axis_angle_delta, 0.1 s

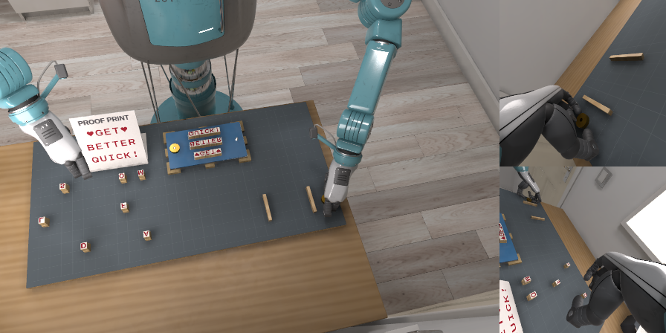R 480 -271 184, 0 0 -100, 91 41 0, 21, tips 17 22 106, 17 72 107, 6 44 74. L 606 274 12, 0 0 -100, -94 35 0, 21, tips 17 -22 107, 17 -72 107, 6 -44 74. Base. Camera 868 -30 876, -41 14 -90, 22 97 5

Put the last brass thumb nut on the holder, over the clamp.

right gripper: 2.2; thumb: 0.0 -0.1 0.0; index: 0.0 0.0 0.0; middle: -0.1 -0.1 0.0
left position: 0.0 0.0 0.0; gripper: 2.1; thumb: 0.0 0.0 0.0; index: 0.0 -0.1 0.1; middle: 0.0 0.0 0.0
